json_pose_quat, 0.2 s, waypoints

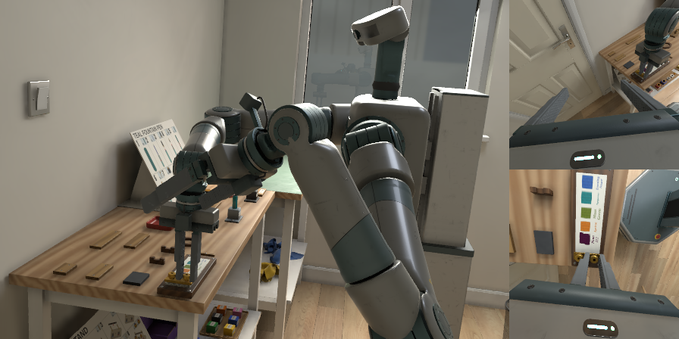R 465 227 823, 0 0 -100, -100 6 0, 23. L 391 522 1087, 76 -26 -59, -43 -89 -15, 128. Base. Camera 113 1365 1349, 18 -96 -22, -98 -19 7
{"right": {"position": [0.465, 0.227, 0.823], "rotation": [0.001, -0.686, 0.728, 0.000], "gripper": 0.023}, "left": {"position": [0.391, 0.522, 1.087], "rotation": [0.031, 0.863, -0.231, 0.449], "gripper": 0.128}, "base": [0.000, 0.000, 0.000]}

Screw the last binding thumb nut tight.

{"right": {"position": [0.465, 0.228, 0.823], "rotation": [0.001, -0.602, 0.798, 0.000], "gripper": 0.000}, "left": {"rotation": [0.031, 0.862, -0.231, 0.449]}}
